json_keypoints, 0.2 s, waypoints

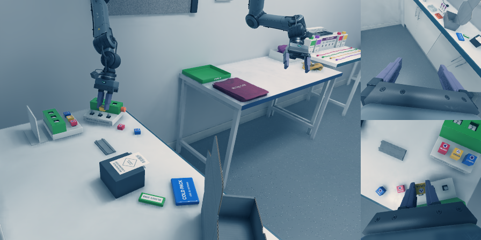R 288 -538 1022, 34 -21 -91, -53 -85 0, 25. L 346 367 1219, 73 -28 -63, -28 -95 10, 94. Base. Camera 1454 -532 1613, -83 26 -49, 25 96 8
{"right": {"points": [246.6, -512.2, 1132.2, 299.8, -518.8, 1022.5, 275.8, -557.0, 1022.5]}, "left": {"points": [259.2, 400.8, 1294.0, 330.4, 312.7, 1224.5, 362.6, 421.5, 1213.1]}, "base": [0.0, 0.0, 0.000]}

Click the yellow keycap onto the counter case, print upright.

{"right": {"points": [216.8, -528.1, 1127.2, 264.2, -542.8, 1017.5, 254.4, -560.4, 1017.5]}, "left": {"points": [259.3, 400.8, 1294.2, 330.6, 312.8, 1224.7, 362.7, 421.6, 1213.4]}}
